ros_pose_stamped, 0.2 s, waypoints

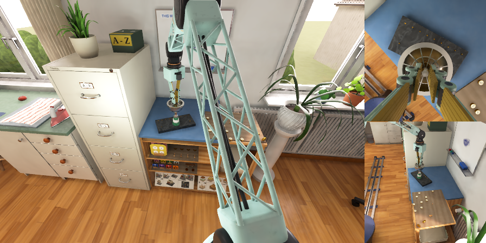R 904 -317 254, 0 0 -100, 9 -100 0, 17. Base. Camera 53 164 817, 66 -42 -62, -54 -84 0
pose: {position: {x: 0.9045, y: -0.3171, z: 0.2535}, orientation: {x: 0.999, y: 0.045, z: -0.001, w: 0.000}}
gripper: {position: 0.0166}
base: {forward: 0.0000, left: 0.0000, turn_left: 0.000}

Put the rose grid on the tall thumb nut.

pose: {position: {x: 0.9044, y: -0.3171, z: 0.2479}, orientation: {x: 0.999, y: 0.045, z: -0.001, w: 0.000}}
gripper: {position: 0.0084}
base: {forward: -0.0001, left: 0.0000, turn_left: 0.000}
